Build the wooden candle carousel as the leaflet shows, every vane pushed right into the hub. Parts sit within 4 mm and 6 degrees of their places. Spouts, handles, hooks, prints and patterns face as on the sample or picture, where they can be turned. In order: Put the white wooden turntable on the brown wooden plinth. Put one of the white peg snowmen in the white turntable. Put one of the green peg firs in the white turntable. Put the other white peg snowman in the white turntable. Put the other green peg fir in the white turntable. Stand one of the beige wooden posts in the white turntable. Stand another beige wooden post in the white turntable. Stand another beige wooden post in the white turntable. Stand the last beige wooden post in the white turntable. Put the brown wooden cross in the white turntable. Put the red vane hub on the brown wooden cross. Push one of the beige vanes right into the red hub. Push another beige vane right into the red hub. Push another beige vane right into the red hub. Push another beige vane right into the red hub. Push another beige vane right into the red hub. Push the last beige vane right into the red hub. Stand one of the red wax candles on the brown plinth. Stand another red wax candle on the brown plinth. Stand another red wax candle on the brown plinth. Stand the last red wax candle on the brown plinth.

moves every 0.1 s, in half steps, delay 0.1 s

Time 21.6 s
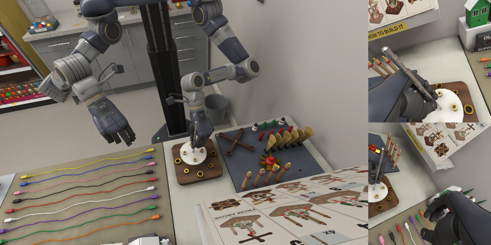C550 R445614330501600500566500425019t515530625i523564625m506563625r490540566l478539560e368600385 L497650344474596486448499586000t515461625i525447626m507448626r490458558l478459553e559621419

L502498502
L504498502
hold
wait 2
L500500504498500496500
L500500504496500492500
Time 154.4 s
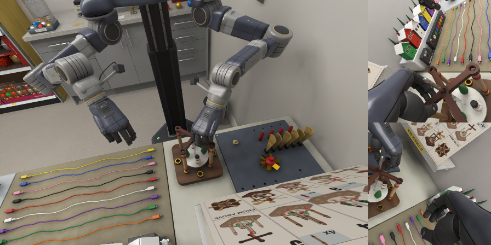C550 R445614331500600500566500425017t515531624i524563626m506563625r490540566l479539560e362590385 L505636338501600495562503578009t514466624i523441625m505443625r490457556l478458551e578588414

L498512502i499507498m500513493
hold
L500504504
hold
hold
L498502502t499490497i500503499m500506497
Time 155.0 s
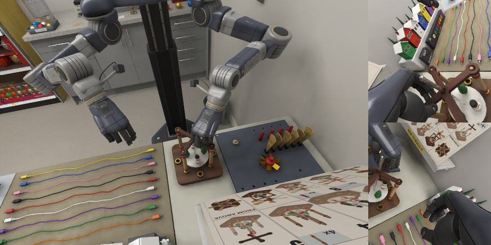C550 R445614331500600500566500425017t515531624i524563626m506563625r490540566l479539560e363590385 L505637338501600495562503578009t514466624i523441625m506443625r490457556l478458551e578589414

L498500502t500499500i500499500m500501500
Lt500501500i500498500m500498500
L498500502t500502500i500497500m500497500
Lt500503500i500496500m500496500
L500496502t500506499i500494500m500492500r500501502l500501501
L500484502r501503503l501502505
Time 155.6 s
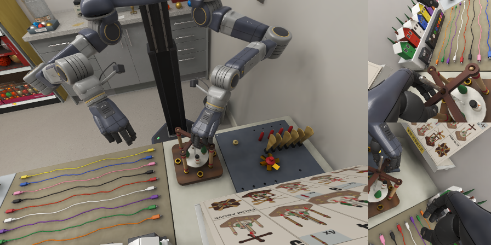C550 R445614330500600500566500425017t515531624i524563626m506563625r490540566l479539560e362590385 L504638338501600495562503578015t514469625i523438625m506440625r490457556l478458551e578589414

L500472502500498500500t501503500r500502506l500501503
L502464502500494500500r500501504l501502504
L510462502500490500500t501499500i501499500r500500507l501501505e506476500
L536474501500482500500t501494499i500501500m500503499r500500504l501501504e515482516
L566490500500474502500t500498500i500501500m500501500r500500504l500500503e521492531
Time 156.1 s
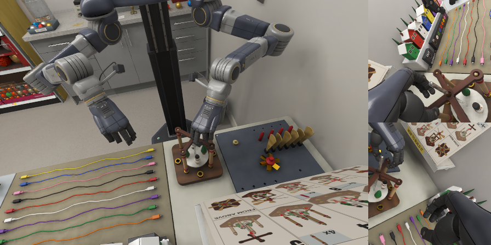C550 R445614330500600500566500425017t515531624i524563626m506563625r490540566l479539560e362590385 L505631338501600496559503581025t515474624i523433625m506433625r490460562l479461557e579585413

L586500497500466502500t500496500m500501500r500500501
L596502497502462502500t500493498i500503499m500503499r500499498l500500498
L596498497502462500500t500501500i500501500m500500501r500500501l501500500
L594496497500462500500m500499501r500500501e517494537
L590496497500462500500i500499501l500500501e515492534
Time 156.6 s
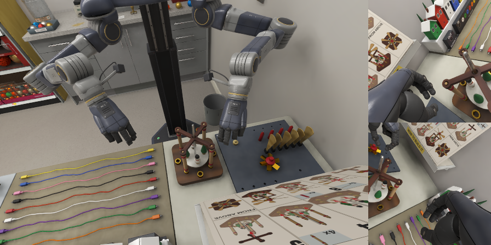C550 R445614331500600500566500425017t515531624i524563626m506563625r490540566l479539560e362589385 L530630337501600497528503596017t515468623i523436625m506436625r490460565l479461559e586584427

L588500497502462500500e511496526
L588510497502462500500e509504524
L588522497500464500500e505512522
L584546499500466500500e501522520
L580566499500468500500e497532516
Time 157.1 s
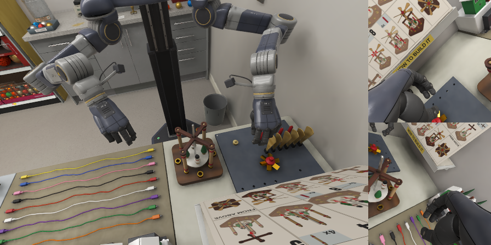C550 R445614331500600500566500425017t515531624i524563626m506563625r490540566l479539560e362590385 L552632336501600498496502600022t515471624i523435626m506434626r490460566l478461559e588585433

L568582500500472500500e492540510
L560590500500478500500e488544506
L548590498500480500500e484546503
L536584501500482500500e484540497
L518564501500488500500e486532494
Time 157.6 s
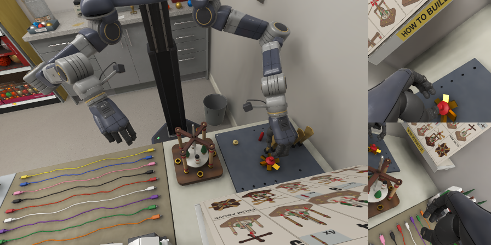C550 R445614331500600500566500425017t515531624i524563626m506563625r490540566l479539560e362590385 L571656335500600499469501595022t515471624i523435626m506434626r490460566l478461559e585598436

L506540502500494498500
L500518502
hold
hold
hold
hold
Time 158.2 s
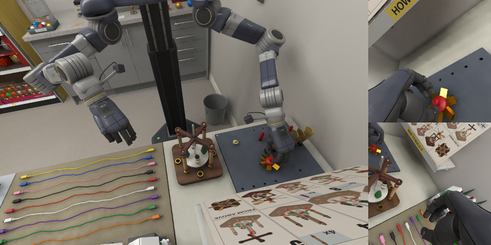C550 R445614331500600500566500425017t515531624i524563626m506563625r490540566l479539560e362590385 L573664335501600499466501594022t515471624i523435626m506434626r490460566l478461559e584601436

L500506502498500502500
L502514502
L502518502
L498516502
L498510502
hold
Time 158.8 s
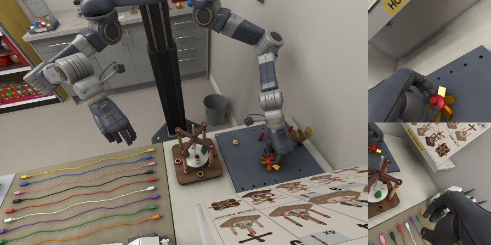C550 R445614331500600500566500425017t515531624i524563626m506563625r490540566l479539560e362590385 L574668335500600499466501594022t515471624i523435626m506434626r490460566l478461559e583603436

hold
Lt500496500i500505500m500505500
Lt500495500m500506500
Li500506500m500506500
Lt500496500i500506499m500506499
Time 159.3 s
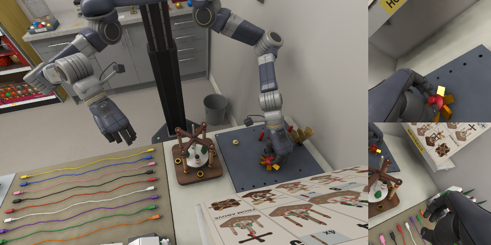C550 R445614331500600500566500425017t515531624i524563626m506563625r490540566l479539560e362590385 L574668335500600499466501594014t515468624i523439626m506439626r490460566l478461559e583603436

Lt500496500i500506499m500506499
Lt500501500i500501500m500506500
Lt500497499i500501500m500501500
Lt501490497i499503499m500502498r500500498l501500499
Lt501488496i499505498m500503497r500500497l501500497
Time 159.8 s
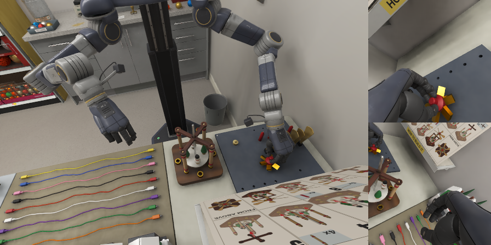C550 R445614331500600500566500425017t515531624i524563626m506563625r490540566l479539560e362590385 L574668335500600499466501594010t515468625i524442626m506443626r490460566l478461559e583603436

hold
Lt501490497i499506498m500505498r500500497l501500497
Lr500500497l501500497
hold
Lr500500497l500500498
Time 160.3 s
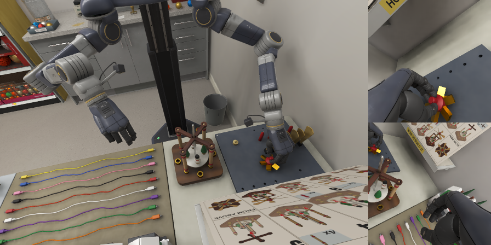C550 R445614331500600500566500425017t515531624i524563626m506563625r490540566l479539560e362590385 L574668335500600499466501594008t515466624i524442625m507443625r490460561l479461555e583603436

Ll500500498
L500496502r500499497
L500488502
L498476500l500499499
L496464498r499499498
L490456494
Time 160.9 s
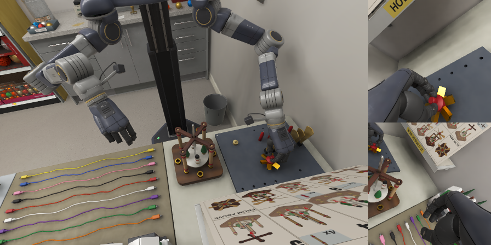C550 R445614331500600500566500425017t515531624i524563626m506563625r490540566l479539560e362590385 L574665335500600499465501594008t515466624i524442625m507443625r491459558l479460552e583602436

L471446485500498500500e503474474
L451438478500496500500r500498499l500499499e501470460
L433432480e497472454
L422432487500498500500e493476454
L416432497500498500500t501489497i499506498m499506497l500499500e491474456
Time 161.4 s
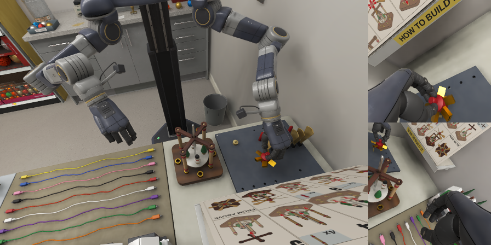C550 R445614330500600500566500425017t515531624i524563626m506563625r490540566l479539560e362590385 L562650330500600498464502593008t515466624i524442625m507443625r490457556l478459551e584596430

L416432505500498502500e489472456
L420428509502498502500t501487497i498507498m499507497
L422428511502498500500t502486496i498508497
L422428515502498500500
L423426519i498509497e480462453
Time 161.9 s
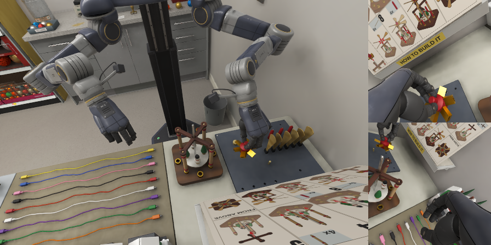C550 R445614331500600500566500425017t515531624i524563626m506563625r490540566l479539560e362589385 L540631331500600499462501592007t515465624i524442626m506444625r490457556l478458551e581588418

L423426521500496502500e476458451
L425428522500494502500e470458449
L423432527502494502500
L419434527502494502500
L415442527
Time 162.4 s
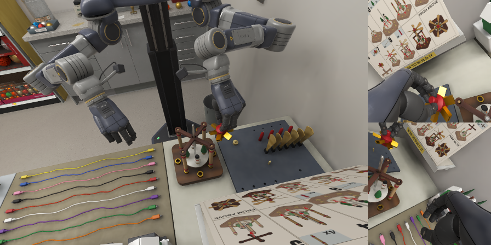C550 R445614331500600500566500425017t515531624i524563626m506563625r490540566l479539560e363590385 L516610338498600500457499590007t515465624i524442626m506444625r490457556l478458551e571576402

L415452527502498500500e444464448
L423472525502500500500
L437492518500502500500e461480469
L462512511t501489496i498508497m500504498e482484487
L486520506t501491497i499507497m500503499e494488496
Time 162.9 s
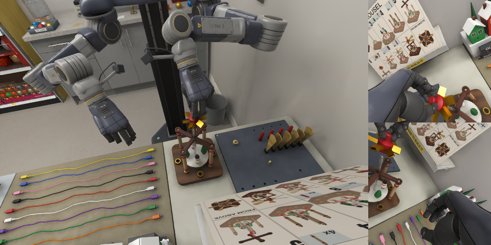C550 R445614331500600500566500425017t515531624i524563626m506563625r490540566l479539560e362589385 L498604343499600500457499590007t515465624i524442626m506444625r490457556l478458551e560569392

L500514504e504498502
Le502498502
Li498507498
hold
L500498502
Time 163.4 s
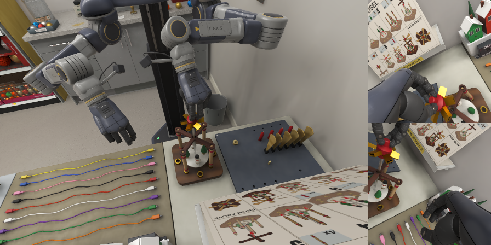C550 R445614331500600500566500425017t515531624i524563626m506563625r490540566l479539560e362590385 L498606343498600500457499590007t515465624i524442626m506444625r490457556l478458551e560568393

L500500502500496500500
L500502502502492498500
L502504504502490496500e488492492
L502504504500490496500e490484494
L500506502500494498500e492484496
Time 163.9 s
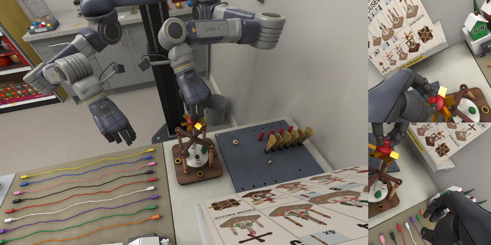C550 R445614330500600500566500425017t515531624i524563626m506563625r490540566l479539560e362590385 L498607343501600501451499587007t515465624i524442626m506444625r490457556l478458551e558566391

L500506502e498484500
L502508504
L502508504
hold
Lt501490497i498508497
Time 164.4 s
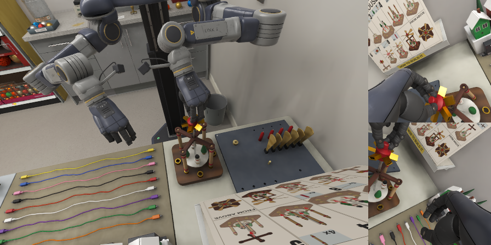C550 R445614331500600500566500425017t515531624i524563626m506563625r490540566l479539560e362590385 L498609343501600501450499587007t515465624i524442626m506444625r490457556l478458551e558565391

Lt502488496i498509497m500504498
Lt502487496m500505498
Lt502484495i498511496m500506497
L502506502t502482494i498512496m500507497
L500510502t502482493i498512495
L500514504500498498500t503482493
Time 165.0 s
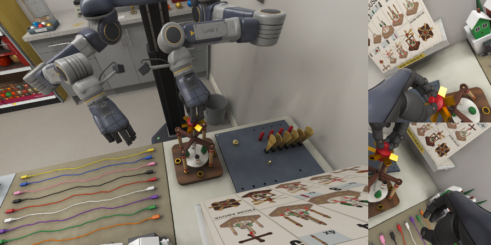C550 R445614331500600500566500425017t515531624i524563626m506563625r490540566l479539560e362590385 L498610343501600501450499587006t514464624i524443626m506444625r490457556l478458551e558565391

L500516504i497512495
L500518504
L500520504498502500500
L500518504
L500514504
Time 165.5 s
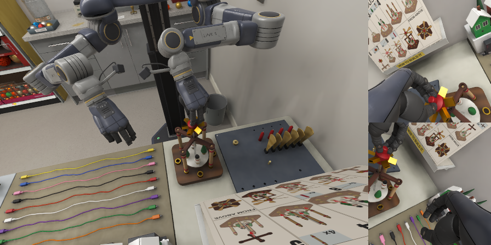C550 R445614331500600500566500425017t515531624i524563626m506563625r490540566l479539560e363590385 L497613343502600499450501587006t514464624i524443625m506444625r490457556l478458551e558567391

hold
hold
hold
L502508504500500498500
L500506504498500498500
L500502506496500498500
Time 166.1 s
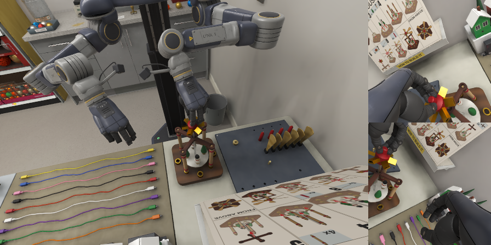C550 R445614331500600500566500425017t515531624i524563626m506563625r490540566l479539560e363590385 L497613343502600499450502587006t514464623i524443625m506444625r490457556l478458551e558567391

L500502506496500498500t503487496i498510497m500506498
L500502504t501496499i499503499m500502499
Lt500501500i500499500m500499500
Lt500502500i500498500m500498500
Lt500503500i500497500m500497500
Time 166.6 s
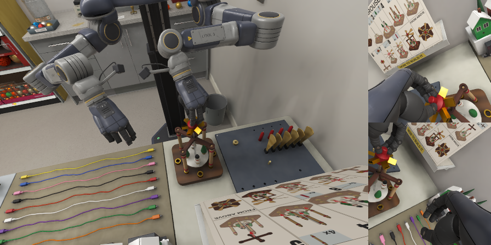C550 R445614331500600500566500425017t515531624i524563626m506563625r490540566l479539560e362590385 L497613343503600496450505586008t514466624i525441626m506443625r490457556l478458551e558567391

Lt500504500i500496500m500496500
Lt500506500i499494499m500492500r500502503l501502502
Lt501504501i499496500m500494500r500503504l500501503
Lr500502507l501502506
hold
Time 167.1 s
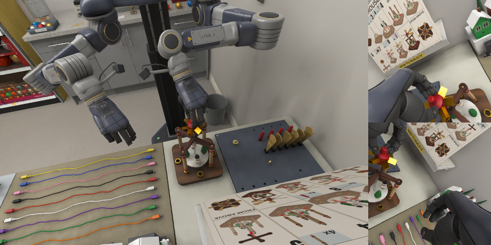C550 R445614331500600500566500425017t515531624i524563626m506563625r490540566l479539560e362590385 L497613344503600497450505586022t514472624i524435625m506435625r490459559l478460553e558567391

Lr500501503l500500502
Lm501500500r500500502l500500502
Lr500500502
L500496502r500500502
Lr500500502l500500501
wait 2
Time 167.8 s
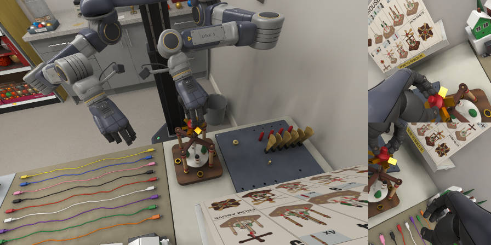C550 R445614330500600500566500425017t515531624i524563626m506563625r490540566l479539560e362590385 L497613343503600497450505586022t515472625i524435626m507435625r490460566l478460559e557567391

Rt500498500i500502500 Ll501500501
Rt499490502i499512502m500494496 L502500504
Rt499475502i496527502m499482477
Rt500467500i493535499m500482462
Rt501467497i494530496m500490460
Ri495517496m501498473
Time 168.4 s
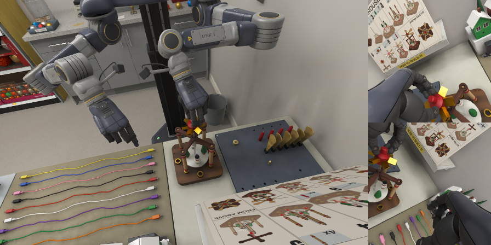C550 R445614331500600500566500425057t515499625i518599626m505543588r490540566l479539560e362590385 L497613344503600497450505586022t515472625i524435626m507435625r490460566l479460560e558567391

hold
Rm501500495
hold
Rm500500499
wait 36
Rt500504501i500495502 L500486502
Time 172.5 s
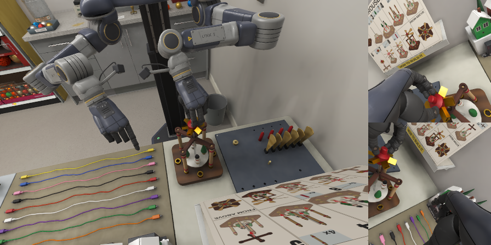C550 R445614330500600500566500425071t515488623i515606624m506544575r490540566l479539560e362590385 L497613344503600497450505586022t515472625i524435626m507435625r490460566l479460560e558567391

R502498502500502500500t500514501i500485501 L502474502e502482502
R506498504500504498500t500515501i500484501 L510466504500496500500
R514496508502508496500t500512500i500488500 L524466505500492500500t500494500i500505500m500504500
R538492513504514494500t500511500i500488500e519490477 L554478508500484502500i500506500m500505500e533466525
R565490518506520492500t499506500i499494500e535484461 L584494511500478502500m500505500e553468540
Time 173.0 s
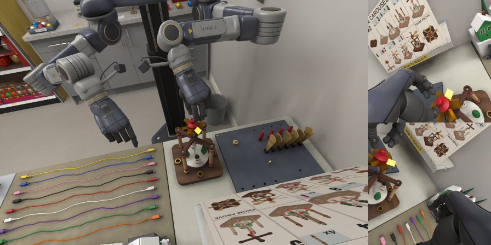C550 R446614331502600501564499423048t515503625i516589625m506544575r490540566l479539560e363590384 L499607344503600497447505585020t515471625i524436626m507436625r490460566l479460560e559563392

R585488523508524492500t500506500i500495500e552486450 L603502515500472502500t500494498i500504499m499503499r500500499e558488548
R595490525508528490500t500504500i500497500e564490448 L611504514500470500500t500499500i500501500m500501500r500500499e556498552
R597492525508528488500e572490450 L613500514500468500500r499500500e550476556
R595492525510528488500t500501500e578490451 L611498514500466500500r500500501e544472557
R593492527510530488500t500506499i500492499m500500498r500500499l500500499e585490455 L607494515500464500500t500501500e540488553
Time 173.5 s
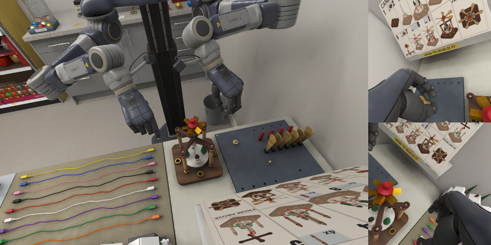C550 R471611337513599507542501409035t515512625i515580625m506544575r490540566l479539560e382586369 L529606347503600498425504566010t515465625i524441626m507440625r490460566l479460560e576556409

R591492525508530488500t500501500i500498500m500500499r499500500l501500500e589490461 L609496514502464502500e536500549
R587500523506528490500i500502500r500500501e587494469 L610498512500464502500e532504547
R577510522506524492500m500500501r500500501l500500501e579500479 L608500512500466500500e527504545
R551518516506518492500 L609502514500468500500e523506543
R524524509504512492500 L607506515500468500500e519504539
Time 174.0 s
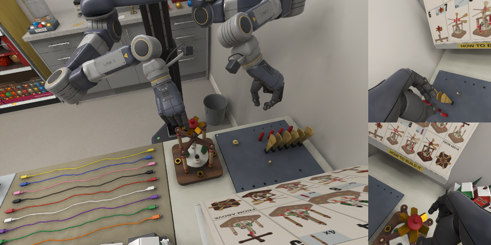C550 R495612343524597509519504402033t515513624i515580625m506544574r490540566l479539560e402585362 L560606350502600499408502538010t515466624i524441626m507440625r490460567l479460560e585556423

R506528504 L602514513500468500500e515508532
R498526502502500498500 L600522513500468500500
R496524502 L596538513500470500500
R498520502500500500500 L592552511500474500500e508528512
R498510502 L586564511500476500500
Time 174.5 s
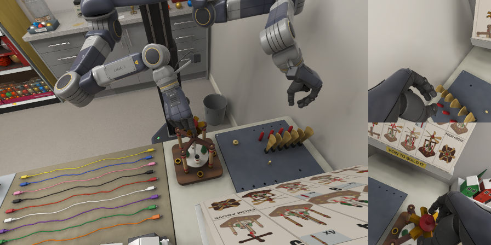C550 R497618343527596510516506401034t515513625i515580625m506544574r490540566l478539560e403589363 L585612353501600500401501512010t515466624i524441626m507440625r490460567l479460560e588560430

L578570511500478498500
R496500502 L572578512500482498500
L566582510500482500500
L554582508500480500500
Rt500501500 L540578507500482500500
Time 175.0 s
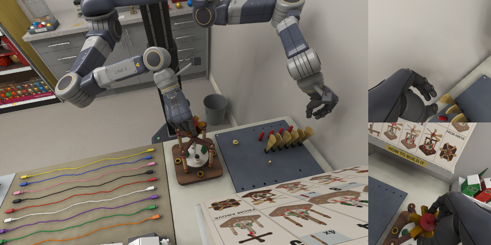C550 R497620344527596510515506401034t515513625i515580625m506544574r490540566l478539560e402590363 L609635356500600501400500490010t515466624i524441626m507440625r490460567l479460560e589574431

L522560505500488498500
L506538502498492498500
L498516502
Ri499499500
L496498502
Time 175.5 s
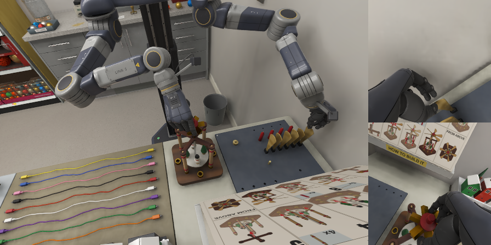C550 R497620343527596510515506401034t515514625i515580625m506544574r490540566l478539560e402590363 L614647356500600500402500481010t515466624i524441626m507440625r490460567l479460560e588580429

hold
hold
hold
R496498500 L496496500
R494498500i501499500
L496496502
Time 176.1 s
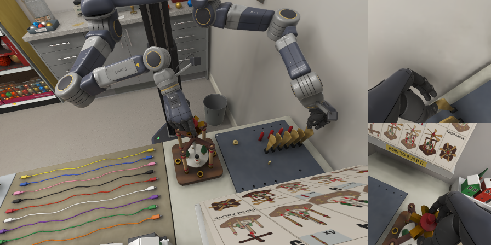C550 R497620343527596510515506401033t515514625i514580625m506544574r490540566l478539560e402590364 L613647356500600500402500482010t515466624i524441626m507440625r490460567l479460560e588580429

hold
Rt499500499
hold
L498506502
L500518502
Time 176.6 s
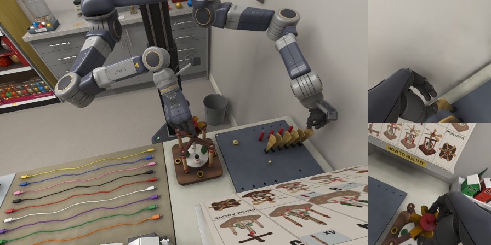C550 R497620343527596510515506401034t515513624i515580625m506544574r490540566l478539560e402590364 L613647356500600500402500482010t515466624i524441626m507440625r490460567l479460560e588580429

L500526502
L498528502e496508494
L498522502e496506492
Rt500501501
L496500502
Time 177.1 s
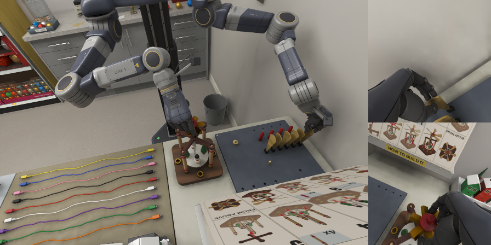C550 R497620343527596510515506401034t515513624i515580625m506544574r490540566l478539560e402590364 L614654356500600500402500482010t515466624i524441626m507440625r490460567l479460560e587583428

hold
Lt500495500i500506500m500505500
Rt501501500
Lt500495500i500507500m500505500
Lt500495500i500505499m500506500
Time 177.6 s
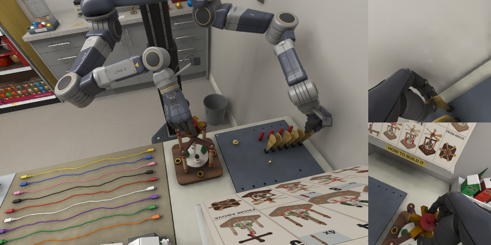C550 R497620343527596510515506401033t515514625i515580625m506544574r490540566l478539560e402590364 L614654356500600500402500482002t515462625i524446626m507444625r490460567l479460560e587583428

Lt500498499i499503499m500501499r500500499
Lt501492497i499504498m499502498r500500498l500500499
Lt501487495i498506497m499504497r500500497l500500497
Ri499499501 Lt502486495r500500497
Li498507497m500505497r500500497l501500497
R496500502500498500500 L498490502m500505498r500500497
